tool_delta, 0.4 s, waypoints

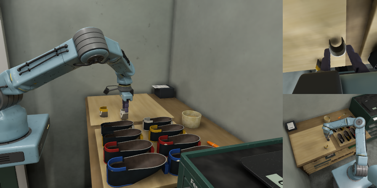R -77 345 941, 0 100 -1, 32 -1 -95, 39. Camera 416, 1 28 96, 100 -3 0

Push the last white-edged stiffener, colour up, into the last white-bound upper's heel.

R493510441500500500495
